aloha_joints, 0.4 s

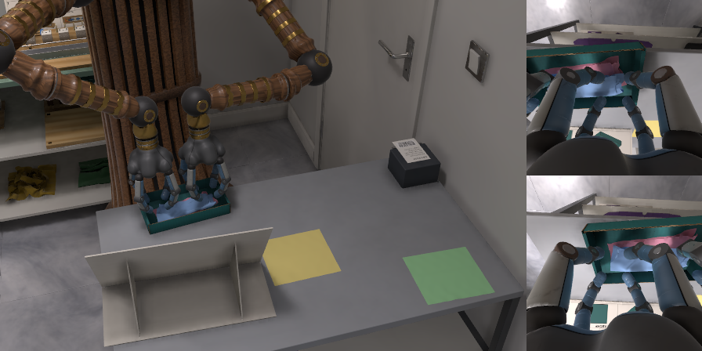R joints 46 97 -133 132 53 -57 65, 486 -225 55, 15 -3 -99, 83 54 11, 56, tips 0 -38 179, 37 0 179, 0 37 179, -37 0 179. L joints 23 54 -96 112 46 -96 31, 512 -80 55, 14 -3 -99, -53 84 -10, 55, tips 0 38 178, 37 0 179, 0 -37 179, -37 0 179. Torso joints 348. Base. Camera 1887 -675 1296, -68 39 -62, 50 86 -1
[0.393, 0.950, -1.679, 1.963, 0.809, -1.677, 0.542, 0.28, 0.000, 0.038, 0.178, 0.037, 0.000, 0.179, 0.000, -0.037, 0.179, -0.037, 0.000, 0.179, 0.798, 1.694, -2.320, 2.303, 0.926, -0.995, 1.137, 0.28, 0.000, -0.038, 0.179, 0.037, 0.000, 0.179, 0.000, 0.037, 0.179, -0.037, 0.000, 0.179, 0.348, 0.000, 0.000, 0.000]

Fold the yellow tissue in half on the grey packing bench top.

[0.369, 0.997, -1.568, 1.995, 0.944, -1.779, 0.554, 0.28, 0.000, 0.038, 0.179, 0.037, 0.000, 0.179, 0.000, -0.037, 0.179, -0.037, 0.000, 0.179, 0.829, 1.838, -2.239, 2.338, 1.162, -0.925, 1.002, 0.28, 0.000, -0.037, 0.179, 0.037, 0.000, 0.179, 0.000, 0.037, 0.179, -0.037, 0.000, 0.179, 0.347, 0.000, 0.000, 0.000]
